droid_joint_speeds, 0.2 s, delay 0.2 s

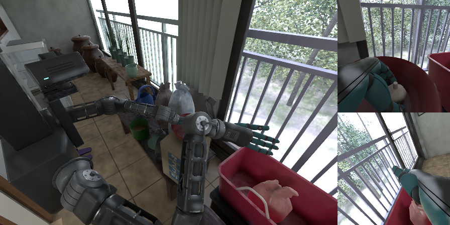R joints 43 71 -5 114 29 -94 118, 553 -539 599, 87 0 -50, 0 -100 0, 28, tips 55 104 75, 27 143 97, 4 150 106, -18 145 98. L joints 84 -7 -85 64 48 -47 86, 610 -279 359, 4 -57 -82, -98 12 -13, 50, tips 15 -12 125, 21 -78 126, 4 -75 126, -12 -81 122. Torso joints 190. Base. Camera 72 -625 1002, 55 57 -61, 69 -72 -4

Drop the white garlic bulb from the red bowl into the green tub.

[0.00, 0.00, 0.00, 0.00, 0.00, 0.00, 0.00, 0.71, 0.000, 0.000, 0.000, 0.000, 0.000, 0.000, 0.000, 0.000, 0.000, 0.000, 0.000, 0.000, 0.00, 0.00, 0.00, 0.00, 0.00, 0.00, 0.00, 0.62, 0.000, 0.000, -0.002, 0.000, 0.018, 0.000, 0.000, 0.004, 0.001, 0.001, 0.013, 0.000, 0.000, 0.000, 0.000, 0.00]
